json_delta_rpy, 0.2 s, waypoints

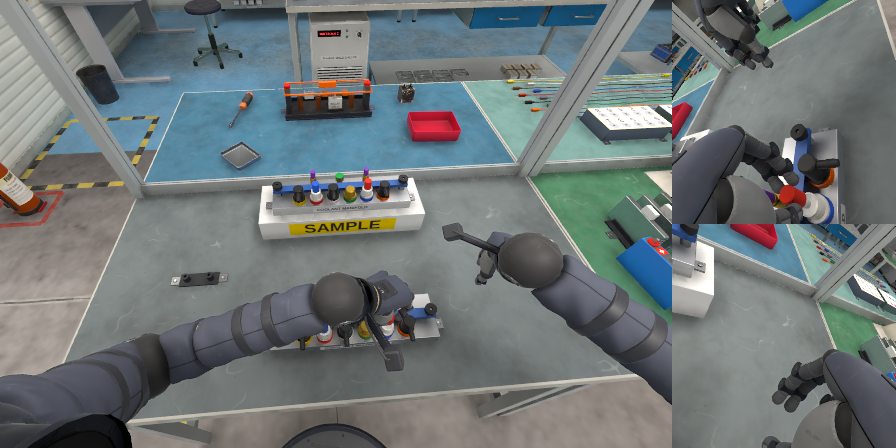R 480 -239 151, 0 0 -100, 92 -38 0, 30, tips 15 24 124, 23 69 125, 6 70 125, -10 40 66, -21 39 60. L 378 -61 106, 3 -4 -100, -67 74 -5, 15, tips 15 -33 124, 25 -62 125, 6 -64 125, -10 -43 56, -22 -42 51. Base. Camera 125 10 694, 62 8 -78, 14 -99 0

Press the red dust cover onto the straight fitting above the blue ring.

{"right": {"position": {"x": 0.3, "y": -0.2, "z": -0.1}, "thumb": {"thumb_x": 0.1, "thumb_y": -0.1, "thumb_z": 0.0}, "index": {"index_x": 0.3, "index_y": 0.5, "index_z": -0.1}, "middle": {"middle_x": 0.0, "middle_y": -0.1, "middle_z": 0.0}, "ring": {"ring_x": 0.0, "ring_y": -0.3, "ring_z": -0.8}, "little": {"little_x": -0.5, "little_y": 0.0, "little_z": -0.7}}, "left": {"position": {"x": 1.1, "y": -1.9, "z": 14.2}, "rotation": {"roll": 0.9, "pitch": 0.5, "yaw": 0.0}, "grip": 0.18, "thumb": {"thumb_x": 0.0, "thumb_y": 1.5, "thumb_z": 0.1}, "index": {"index_x": 0.0, "index_y": -0.2, "index_z": 0.0}, "middle": {"middle_x": 0.0, "middle_y": -0.3, "middle_z": 0.1}, "ring": {"ring_x": -0.2, "ring_y": 0.5, "ring_z": 0.1}, "little": {"little_x": 0.7, "little_y": 0.8, "little_z": 0.6}}}
